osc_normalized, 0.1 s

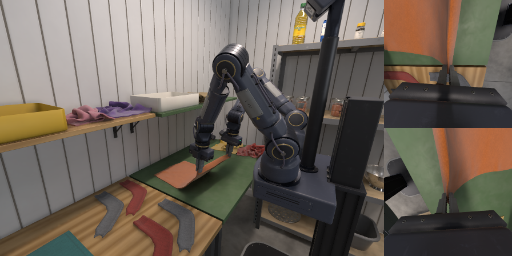R 354 -19 161, 12 -2 -99, 98 -18 12, 6. L 391 236 161, 12 -1 -99, -99 12 -12, 6. Base. Camera -39 904 585, 56 -79 -27, -82 -58 1

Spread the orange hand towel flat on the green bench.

[-0.012, -0.009, 0.091, 0.000, -0.011, 0.014, 0.88, -0.026, -0.008, 0.088, -0.003, -0.013, 0.012, 0.87, 0.000, 0.000, 0.000]
